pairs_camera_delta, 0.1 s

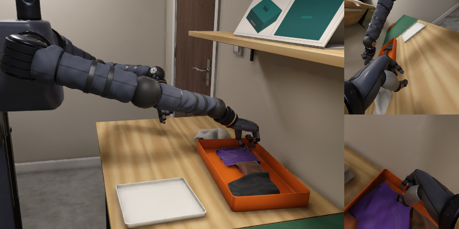R 292 119 1272, 24 91 34, 94 -30 15, 10, tips 15 29 124, 15 65 126, 7 43 74, -10 40 66, -22 39 60. L -40 23 1411, 5 99 9, -32 -7 95, 10, tips 15 -29 125, 15 -65 125, 7 -44 74, -10 -40 66, -21 -39 60. Base. Camera 520, 2 -96 -28

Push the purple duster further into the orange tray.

R: position x=-8 y=-15 z=-3 rotation rx=+0.0 ry=-2.1 rz=-0.1 grip=-1 thumb thumb_x=+0 thumb_y=-1 thumb_z=+0 index index_x=+0 index_y=+0 index_z=+0 middle middle_x=+0 middle_y=+0 middle_z=-1 ring ring_x=+0 ring_y=+1 ring_z=+0 little little_x=+0 little_y=+0 little_z=+0 | L: position x=+0 y=+0 z=+0 grip=-1 thumb thumb_x=+0 thumb_y=+0 thumb_z=+0 index index_x=+0 index_y=+0 index_z=+0 middle middle_x=+0 middle_y=+0 middle_z=+0 ring ring_x=+0 ring_y=+0 ring_z=-1 little little_x=+0 little_y=+0 little_z=+0 | base forward=+0 left=+0 turn_left=+0.0
